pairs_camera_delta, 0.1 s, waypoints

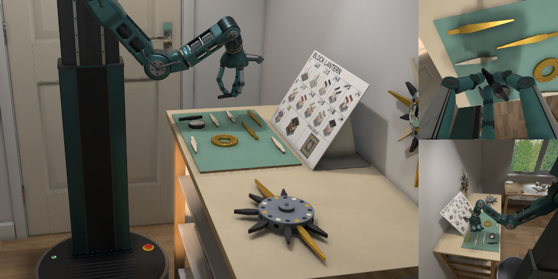R 81 -171 2028, -6 93 35, -45 29 -84, 18, tips 0 -15 152, 17 10 153, -15 9 152. Base. Camera 742, 2 -92 -39

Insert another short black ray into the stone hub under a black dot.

position x=+28 y=-7 z=-22 rotation rx=-0.2 ry=+0.8 rz=-0.1 grip=-15 thumb thumb_x=+0 thumb_y=+1 thumb_z=+0 index index_x=-4 index_y=-2 index_z=-2 middle middle_x=+4 middle_y=+0 middle_z=-1 | base forward=+0 left=+0 turn_left=+0.0
